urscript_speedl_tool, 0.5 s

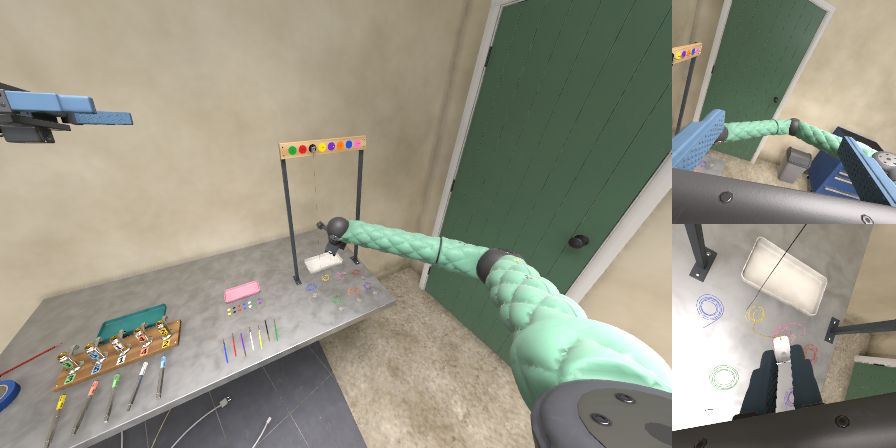R -10 607 805, -9 85 52, 42 -44 79, 14. L -363 27 393, 93 7 37, 38 -22 -90, 110. Camera 846, 0 51 86, 100 0 0

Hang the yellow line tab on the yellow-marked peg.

speedl(in_tool([0.007, 0.029, -0.112, -0.04, 0.17, -0.70]), a=5) # right
rq_move(232) # right
speedl(in_tool([0.000, 0.000, 0.000, 0.00, 0.00, 0.00]), a=5) # left
rq_move(0) # left
